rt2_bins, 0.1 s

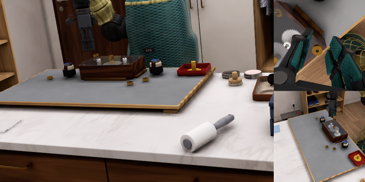R 628 -165 155, 1 -1 -100, -95 -33 0, 36. Camera 2530 615 540, -91 -28 -29, -25 96 -13

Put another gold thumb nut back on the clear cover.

0 136 112 128 128 128 168 173
